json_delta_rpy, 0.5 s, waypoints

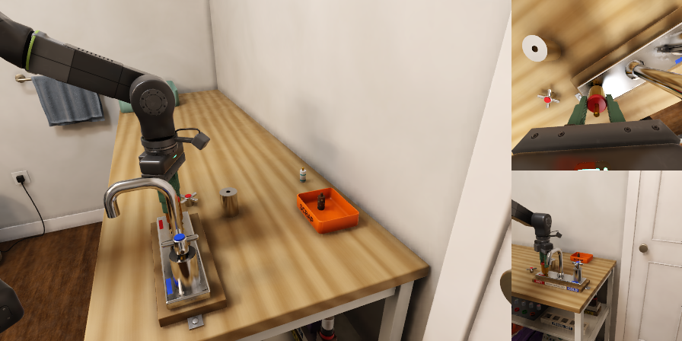R 423 -356 908, 0 0 -100, -92 -39 -1, 34. Camera 22 -834 1262, 76 49 -44, 52 -85 -5

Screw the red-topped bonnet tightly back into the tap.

{"arm": {"position": {"x": 0.0, "y": -0.1, "z": 0.4}, "rotation": {"roll": 0.0, "pitch": 0.4, "yaw": -30.7}, "grip": 0.00}}
